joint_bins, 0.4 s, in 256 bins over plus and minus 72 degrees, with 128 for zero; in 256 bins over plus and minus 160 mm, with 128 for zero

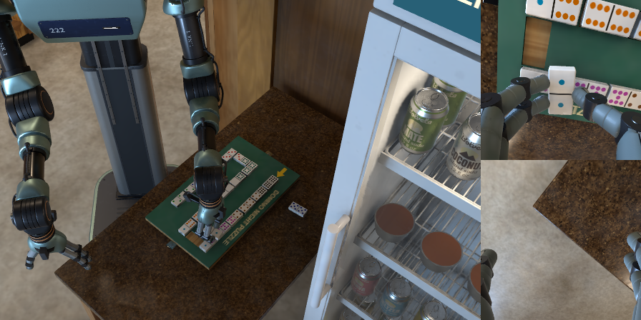R joints 33 -15 57 -12 -91 -82, 580 -107 110, 0 0 -100, 0 100 0, 126, tips 0 -75 146, 12 74 147, -12 74 147. L joints 10 8 83 8 -93 -36, 474 292 57, 0 0 -100, -82 58 0, 21, tips 0 20 145, 12 -19 147, -12 -18 146. Torso joints 823. Base. Camera 1304 316 1398, -63 4 -78, 7 100 0

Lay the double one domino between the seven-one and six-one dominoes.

128 128 128 128 128 128 255 128 128 128 128 128 128 128 128 128 130 118 129 118 125 115 13 128 128 128 128 128 128 128 128 128 128 128 128 128
